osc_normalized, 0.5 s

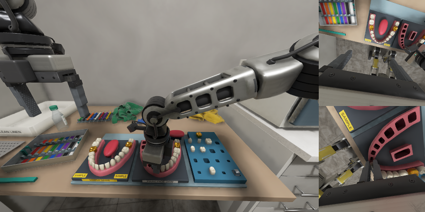R 358 11 63, 0 0 -100, 98 -22 0, 9. L 351 244 274, 0 0 -100, 0 -100 0, 110. Base. Camera 130 1 394, 90 1 -43, 1 -100 0

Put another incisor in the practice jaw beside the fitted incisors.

[-0.002, 0.001, 0.074, 0.003, -0.008, 0.000, 0.65, 0.000, 0.000, 0.000, 0.000, 0.000, 0.000, -1.00, 0.000, 0.000, 0.000]
